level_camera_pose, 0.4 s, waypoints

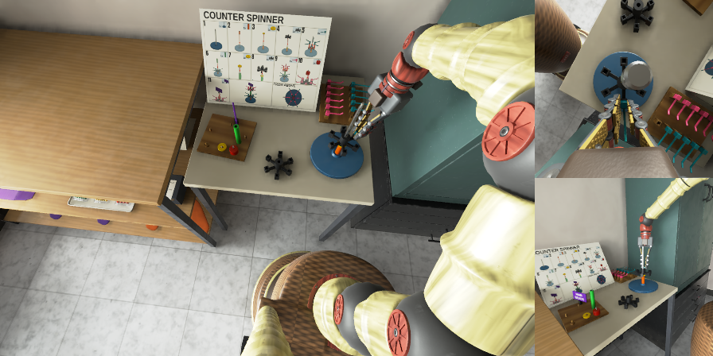R 286 613 446, -16 99 -5, -44 -3 90, 12. Base. Camera 734, 0 91 42, 100 0 0
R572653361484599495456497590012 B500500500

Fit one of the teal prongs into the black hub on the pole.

R570653365486599491432497573000
